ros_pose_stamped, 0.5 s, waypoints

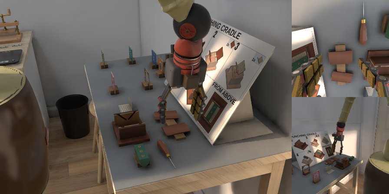R 572 -124 76, 0 23 -97, -100 1 0, 84. Camera 298 -777 509, 23 85 -47, 96 -29 -4
pose: {position: {x: 0.5724, y: -0.1243, z: 0.0759}, orientation: {x: -0.697, y: 0.707, z: 0.082, w: 0.084}}
gripper: {position: 0.0842}

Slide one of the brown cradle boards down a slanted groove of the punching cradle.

pose: {position: {x: 0.5730, y: -0.1223, z: 0.0659}, orientation: {x: -0.708, y: 0.698, z: 0.075, w: 0.077}}
